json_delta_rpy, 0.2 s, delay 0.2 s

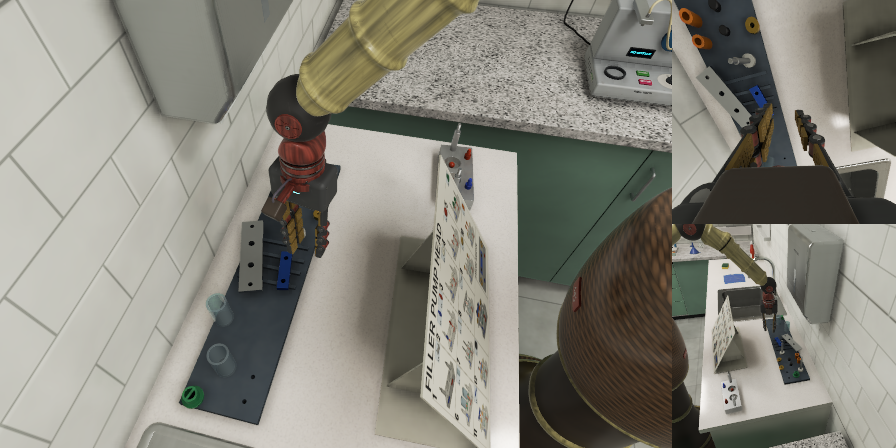R 676 95 145, 0 7 -100, -100 9 0, 35. Base. Camera 480 479 779, 21 -56 -81, -94 -33 -1

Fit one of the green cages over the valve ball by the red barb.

{"arm": {"position": {"x": 17.4, "y": 43.5, "z": -2.5}, "rotation": {"roll": -0.1, "pitch": -0.1, "yaw": -2.5}}}
